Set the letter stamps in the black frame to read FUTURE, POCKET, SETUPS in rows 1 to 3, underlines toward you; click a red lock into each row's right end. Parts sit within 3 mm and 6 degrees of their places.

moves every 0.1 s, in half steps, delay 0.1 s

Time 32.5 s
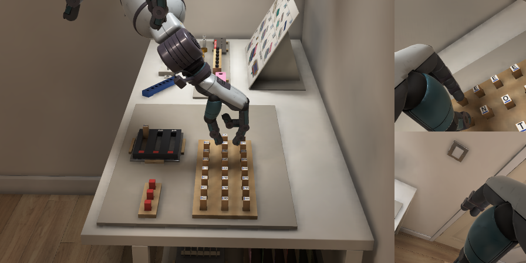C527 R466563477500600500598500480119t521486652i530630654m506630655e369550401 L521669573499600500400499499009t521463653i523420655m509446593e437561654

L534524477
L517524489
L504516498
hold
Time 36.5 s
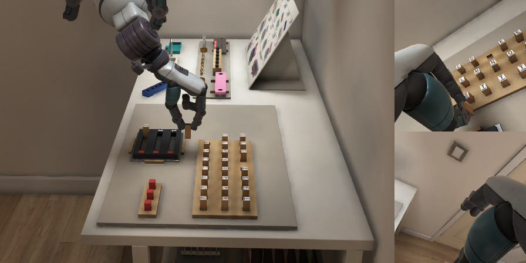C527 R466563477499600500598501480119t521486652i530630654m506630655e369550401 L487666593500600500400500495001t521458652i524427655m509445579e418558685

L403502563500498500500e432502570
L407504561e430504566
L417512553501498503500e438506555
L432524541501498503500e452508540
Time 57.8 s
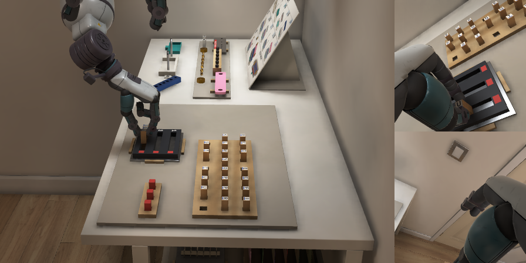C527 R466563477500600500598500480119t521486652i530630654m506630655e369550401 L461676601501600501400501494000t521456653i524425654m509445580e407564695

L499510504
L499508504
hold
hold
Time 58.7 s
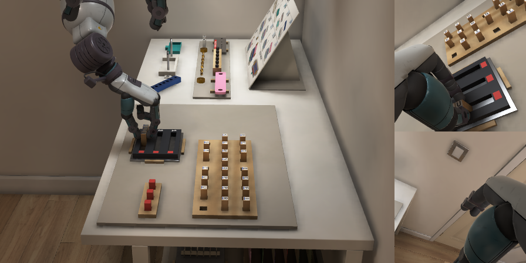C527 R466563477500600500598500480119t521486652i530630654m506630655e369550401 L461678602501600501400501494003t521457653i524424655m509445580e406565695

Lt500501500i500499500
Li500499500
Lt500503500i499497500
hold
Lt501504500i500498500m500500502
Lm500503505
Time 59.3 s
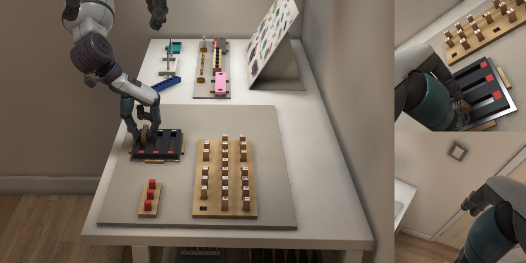C527 R466563477500600500598500480119t521486652i530630654m506630655e369550401 L461678602501600501400501493007t521460653i523421655m509445580e406565695

L502500501m500501509
Lt500501500m500499506
Lm500500504
Lm499500503
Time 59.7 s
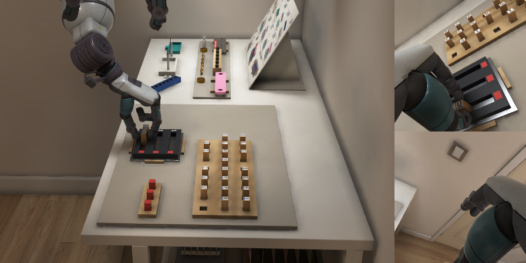C527 R466563477500600500598500480119t521486652i530630654m506630655e369550401 L462678603501600501400501494009t521463653i524421655m509446588e406565695

L500488500e501488503
L500468500m500500503e494480508
L508452491m500500503e498474506
L518448476m500499502
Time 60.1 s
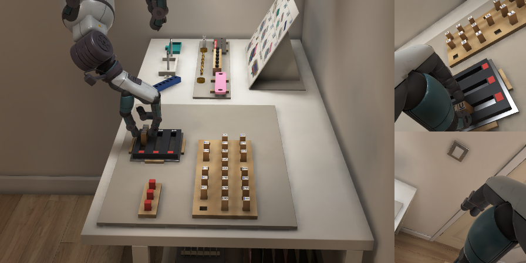C527 R466563477500600500598500480119t521486652i530630654m506630655e369550401 L462674602501600500400501494009t521463653i524420655m509446591e406562696

L534460455
L551480433500502500500
L565496416e573500426
L569504409e578500415
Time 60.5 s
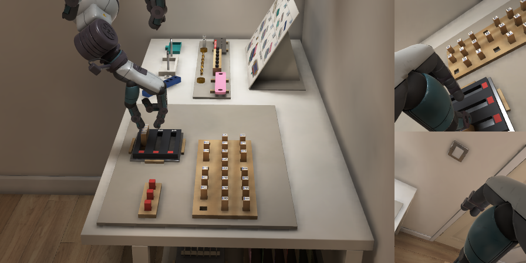C527 R466563477500600500598500480119t521486652i530630654m506630655e369550401 L469668593501600500400501494009t521463653i524421655m508445593e416560687

L572502406500502500500e574502410
L571500408500504500500e564504410
L569500409500504500500e558506412
L569502409500504500500e552506410
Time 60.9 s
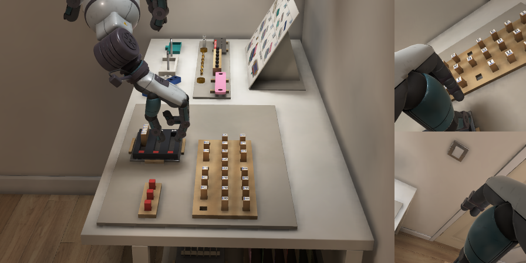C527 R466563477500600500598500480119t521486652i530630654m506630655e369550401 L484668574500600500400501496009t521463653i524421655m508445593e429561669

L568506408e549510408
L571502408500504500500e544508407
L571502408e540508407
L569502409498504499500e536510406
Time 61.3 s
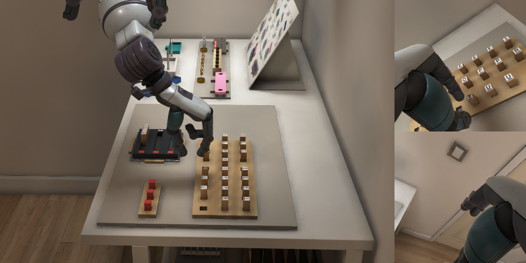C527 R466563477499600500598500480119t521486652i530630654m506630655e369551401 L498669555499600501400499499009t521463653i524421655m508445593e439563649

L566500414e528510411
L556504427
L542512447
L528524465
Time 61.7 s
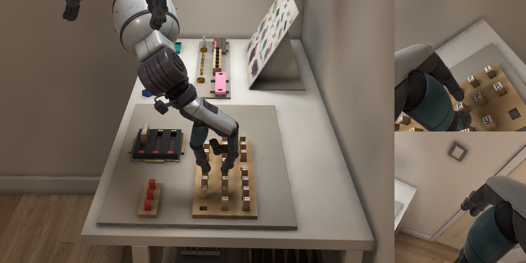C527 R466563477500600500598500480119t521486652i530630654m506630655e369550401 L511670539499600500400499500009t521463653i524420655m508445593e444565633

L514526486501500498500
L505516496
hold
hold
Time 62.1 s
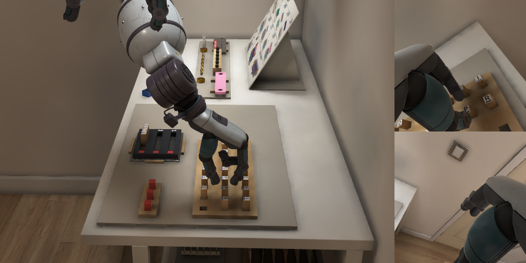C527 R466563477500600500598500480119t521486652i530630654m506630655e369550401 L514673536500600501400500500009t521463653i524421655m508445593e444568629

hold
L500514500
L500526500498502499500e501512496
L497532501e499514494
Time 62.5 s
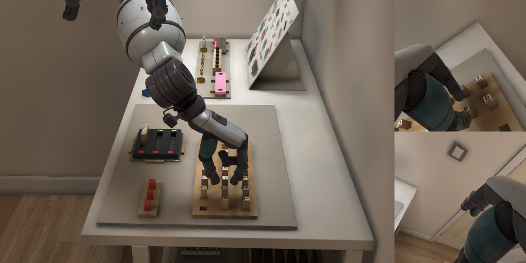C527 R466563477500600500598500480119t521486652i530630654m506630655e369550401 L514674536500600500400500500009t521463653i524421655m508445593e444568629

L500524500
L500512500
hold
hold
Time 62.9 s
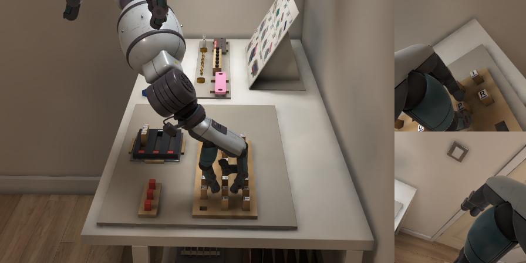C527 R466563477500600500598500480119t521486652i530630654m506630655e369550401 L513680536500600500400500501009t521463653i524421655m508445593e444571628

Lt500499500i500501500
Lt500496500i500504500
hold
Lt500496500i500504500
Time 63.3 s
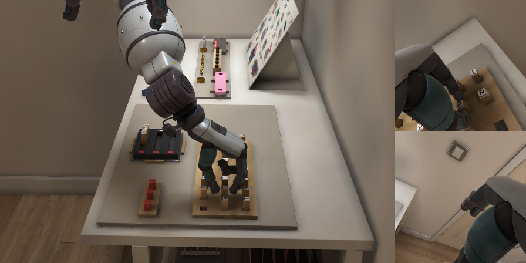C527 R466563477500600500598500480119t521486652i530630654m506630655e369550401 L513679536500600500400500501006t521461653i524423655m508445593e444571629

Lt500496500i500504500
Lt500496500i501504500
Lt500499499i500502499
Lt501496498i501505498m500500498
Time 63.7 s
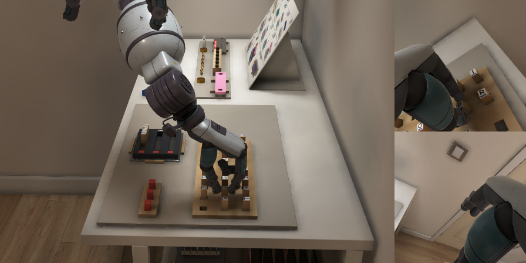C527 R466563477500600500598500480119t521486652i530630654m506630655e369550401 L513679536500600500400500501002t521458653i524425655m508445593e444571629

Lt501492497i501508497m500501496
hold
L500496500m500500496
L500484500m500500496
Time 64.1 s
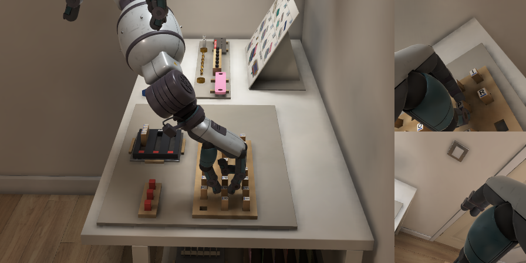C527 R466563477500600500598500480119t521486652i530630654m506630655e369550401 L514680536500600500400500501001t522457652i524426654m509446589e444571629

L500468500m500500496
L497448505m500500496
L488436514e500456529
L470448538m500500496e493458551
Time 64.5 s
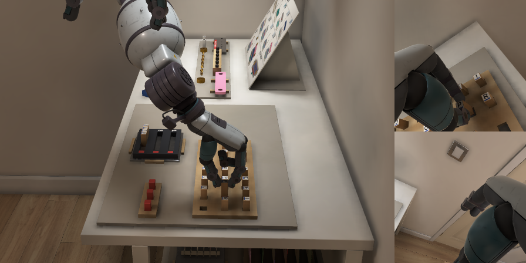C527 R466563477500600500598500480119t521486652i530630654m506630655e369550401 L513672536501600500400501501001t522457652i524426654m509446584e444566632

L452470562502498501500e484470571
L434492581m500499497e476486587
L429498590500498500500e469490594
L425502592499496502500e463492596
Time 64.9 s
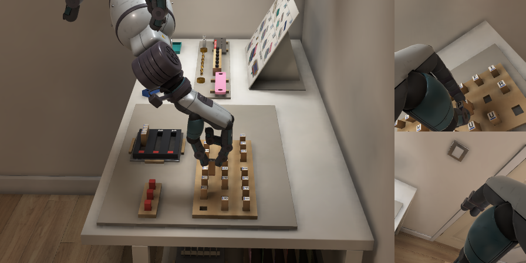C527 R466563477499600500598501480119t521486652i530630654m506630655e369550401 L505666546501600500400501500001t522457652i524426654m509445580e441562644

L425502592501496503500e458492592
L423502591501496503500e455494590
L425502592502494501500e450496590
L424504594e447498587
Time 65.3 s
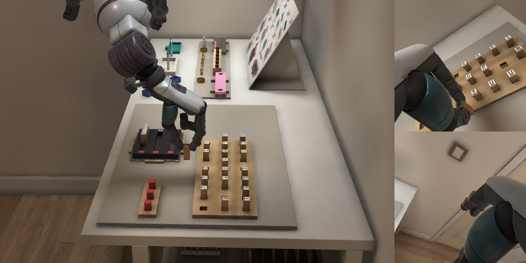C527 R466563477500600500598500480119t521486652i530630654m506630655e369550401 L488666567501600500400501497001t522457652i524426654m509445580e430560668

L425504592501496503500e443496587
L425502592501496503500e436496587
L427502589e433498583
L433510580e435500572
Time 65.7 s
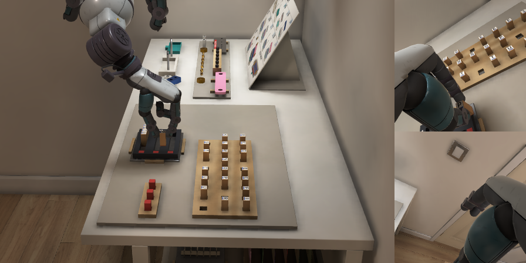C527 R466563477500600500598500480119t521486652i530630654m506630655e369550401 L472666586501600500400501494001t522457652i524426654m509445580e417559685

L443524565e446508556
L465532542e467512531
L481538521e489514509
L494528506
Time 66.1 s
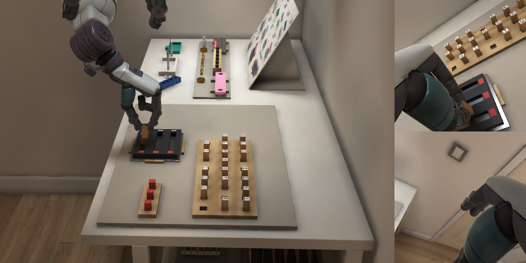C527 R466563477500600500598500480119t521486652i530630654m506630655e369551401 L462671597500600500400500494001t522457652i524426654m509445580e410562693

L500510500
hold
hold
L497500501500502500500
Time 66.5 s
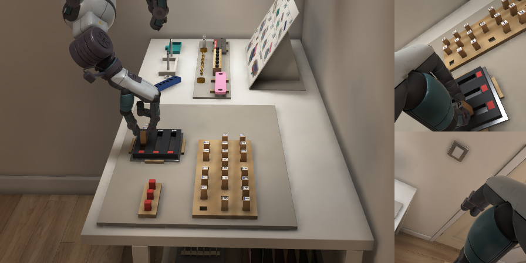C527 R466563477500600500598500480119t521486652i530630654m506630655e369550401 L462673597500600500400500494001t522457652i524426654m509445580e410562693

L497502501500504500500
L500504500500504500500
L500508500
L500510500
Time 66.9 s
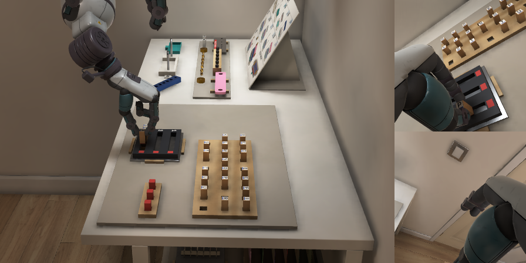C527 R466563477500600500598500480119t521486652i530630654m506630655e369550401 L461674597500600500400500496001t522457652i524426654m509445580e410562693

L499510502
L501512503
L499514504
L499514504
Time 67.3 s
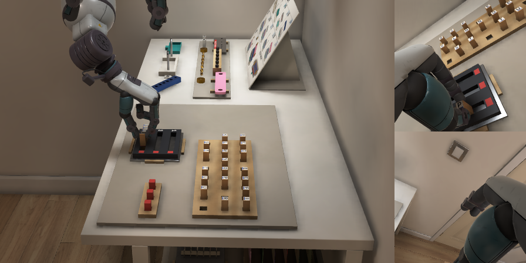C527 R466563477500600500598500480119t521486652i530630654m506630655e369550401 L461676598500600500400500496001t522457652i524426654m509445580e410564693

L501510506
L499506504
L501504503
hold
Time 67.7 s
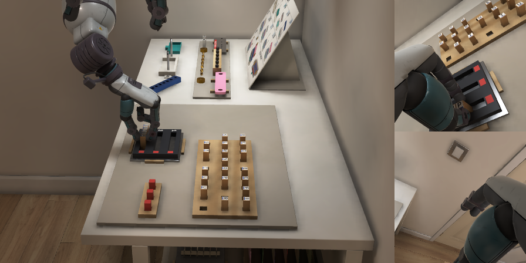C527 R466563477500600500598500480119t521486652i530630654m506630655e369551401 L461678599500600500400500496001t521457652i524426654m509445580e409564693

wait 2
Lt501496499i501504499
Lt500501500i500501500
Li500499500
hold
Lt500501500i500499500
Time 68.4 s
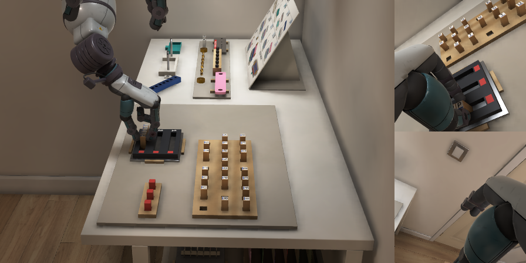C527 R466563477500600500598500480119t521486652i530630654m506630655e369551401 L461678599500600500400500496003t521459653i524425654m509445580e409564693

Li500499500
Lt500502500i499498500
hold
Lt500502500m500500502
Li500498500m500503505
Lt500502500m500501509
Lm500500505
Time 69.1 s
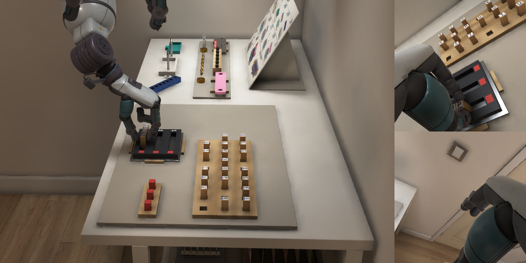C527 R466563477500600500598500480119t521486652i530630654m506630655e369550401 L462678599500600500400500496007t521461653i523422655m509447583e409564693

L500498500m500500503
Lm500500503
L502490501
L502474501m500500503
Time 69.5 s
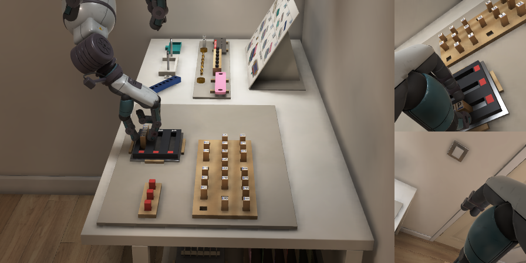C527 R466563477500600500598500480119t521486652i530630654m506630655e369551401 L462678599500600500400500496008t521463653i524421655m509447589e409564693

L508458498m500500503e494476508
L522448495m500499503e499470504
L546456492e510474492
L568480487502502501500e524484478
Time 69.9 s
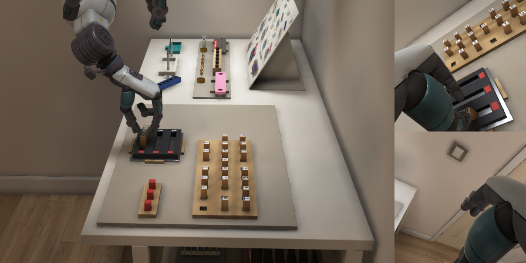C527 R466563477500600500598500480119t521486652i530630654m506630655e369550401 L465669598500600500400500496009t521463653i524421655m509446593e409559694

L589498482e538490465
L601506481500504500500e543494457
L604504480e543496457
L601502481498504499500e541496453
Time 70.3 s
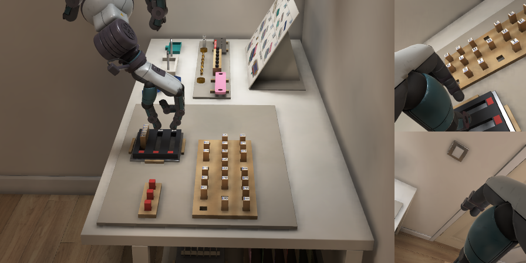C527 R466563477499600500598501480119t521486652i530630654m506630655e369550401 L483669595500600501400500498009t521463653i524421655m509446593e417558686

L591504481e538500453
L579506485e532502459
L557516490501502498500
L535528494
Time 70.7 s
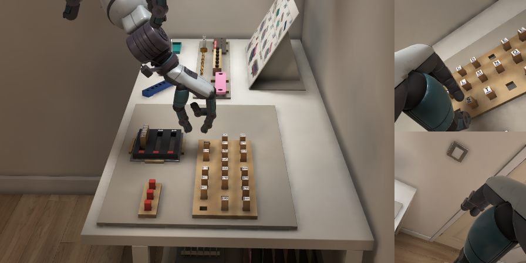C527 R466563477500600500598500480119t521486652i530630654m506630655e369551401 L500670592499600500400499499009t521463653i524421655m509446593e424558677

L519522496
L504514501
L500502500
hold
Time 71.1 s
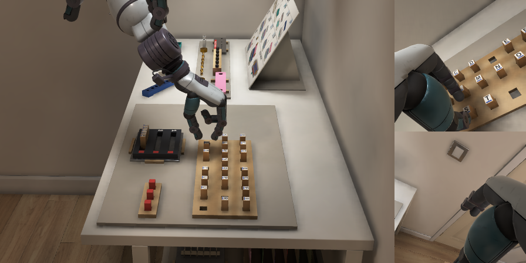C527 R466563477500600500598500480119t521486652i530630654m506630655e369550401 L504674591500600501400500500009t521463653i524421655m509446593e425560675

hold
L500514500
L500528500499498502500
L500532500
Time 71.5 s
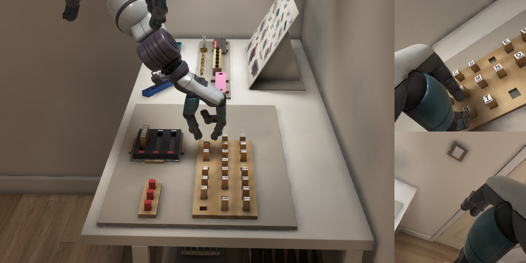C527 R466563477500600500598500480119t521486652i530630654m506630655e369550401 L504675591500600500400500500009t521463653i524421655m509446593e426561675

L500524500
L500512500
hold
hold
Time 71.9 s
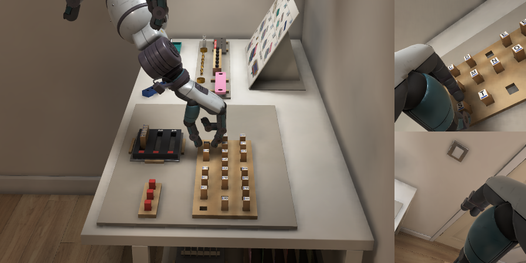C527 R466563477500600500598500480119t521486652i530630654m506630655e369550401 L504679591499600500400499499009t521463653i524421655m509446593e426564674

hold
Lt500497501i500504501
hold
Lt500496500i500505500
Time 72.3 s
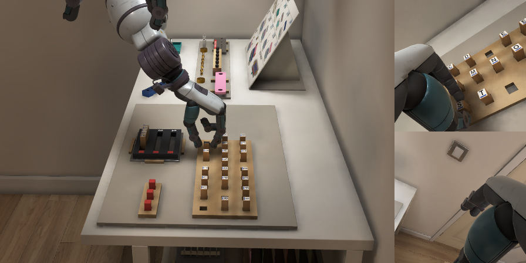C527 R466563477500600500598500480119t521486652i530630654m506630655e369550401 L504679591500600500400500499007t521461653i523423655m509446593e426564674

Lt500495500i501506500
Lt500495500i501507500
Lt501499500i501504499
Lt501495498i501507497m500500498
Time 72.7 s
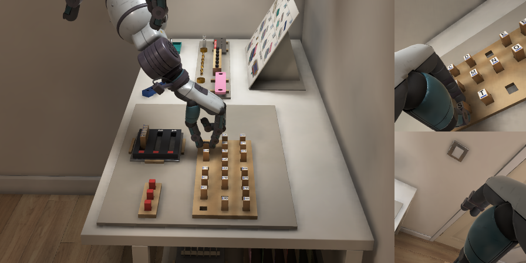C527 R466563477500600500598500480119t521486652i530630654m506630655e369550401 L504679591500600500400500499002t521459654i524427656m509446593e426563674

Lt501491497i501509496m500501496
Lt501490497i501509497
L500498500t501490497i502510497m500500496
L500486500m500500496e502486501
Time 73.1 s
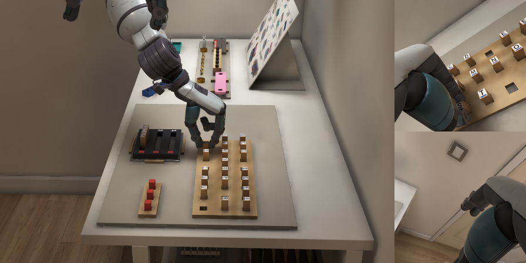C527 R466563477500600500598500480119t521486652i530630654m506630655e369550401 L504679591500600500400500499001t521458653i524428655m509446589e426564674

L500470500m500500496e498478506
L496448499m500500496e493470514
L486436500e486466522
L456446502500498500500m500500496e480474530
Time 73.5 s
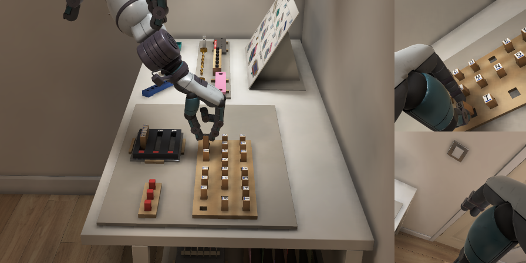C527 R466563477500600500598500480119t521486652i530630654m506630655e369550401 L503670591500600500400500499001t521458653i525428655m509446584e425558676

L427468505500496500500e473486537
L401492504500496500500m500500497e470502538
L392496503500496500500m500499498e467506538
L385502503502494501500e470506535
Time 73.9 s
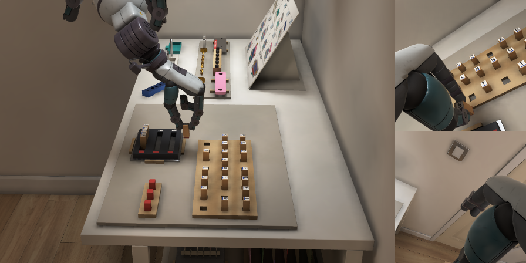C527 R466563477500600500598500480119t521486652i530630654m506630655e369550401 L485666592501600500400501496001t521458653i525428655m509446580e418557684

L387506504e473512530
L401512504502496501500e476514525
L419526506e482518517
L450534507e490518508
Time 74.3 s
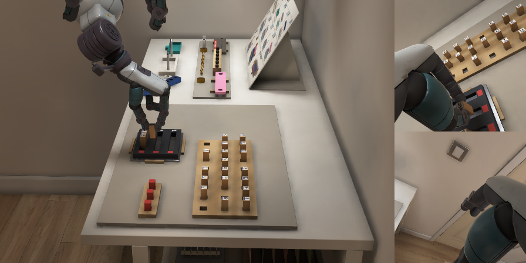C527 R466563477500600500598500480119t521486652i530630654m506630655e369550401 L465668593501600501400501493001t521458653i525428655m509445580e413560690

L474538507499500502500e496518502
L491528506
hold
hold
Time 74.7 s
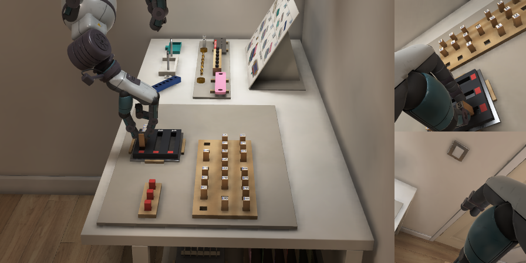C527 R466563477500600500598500480119t521486652i530630654m506630655e369551401 L462673594500600500400500493001t521458653i525428655m509445580e413563690

hold
hold
hold
L497502501
L497504501
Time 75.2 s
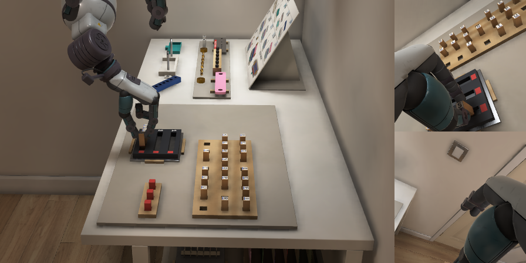C527 R466563477500600500598500480119t521486652i530630654m506630655e369550401 L461673594500600500400500493001t521458653i525428655m509445580e413563690

L499508502
L500510500
L500510500
L502512501
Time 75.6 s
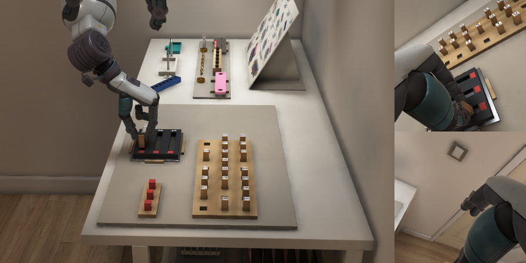C527 R466563477500600500598500480119t521486652i530630654m506630655e369550401 L461675594500600500400500493001t521458653i525428655m509445580e413563690

L501514503
L499514504
L498510506
L498506506
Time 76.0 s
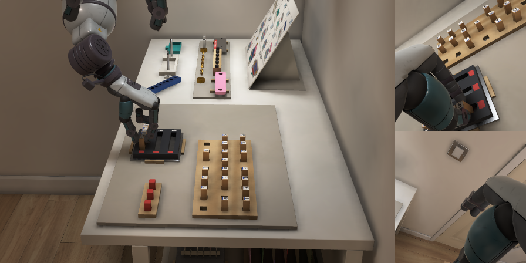C527 R466563477500600500598500480119t521486652i530630654m506630655e369550401 L461677594500600500400500493001t521458653i525427655m509445580e413565690

L499504504t502491498m500499499
hold
hold
Lt502493498i501508498
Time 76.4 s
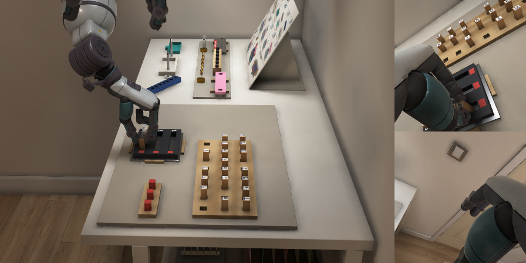C527 R466563477500600500598500480119t521486652i530630654m506630655e369550401 L461678595500600500400500493002t522458653i525427655m509444579e412565690

Lt500498499i500503499
Lt500501500i500500499
Li500499500
Lt500501500
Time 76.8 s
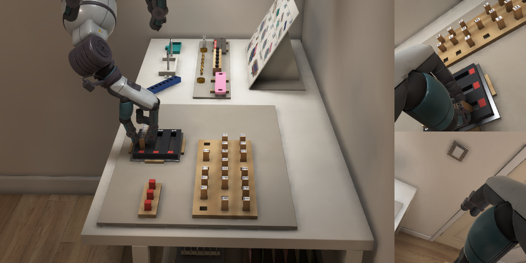C527 R466563477500600500598500480119t521486652i530630654m506630655e369550401 L461678595500600500400500493003t521459653i524426655m509444579e412565690

Lt500501500i500499500
Lt500503500i500498500
Lt500505500i499494499m500500502
Lt500504500i499496500m500502508
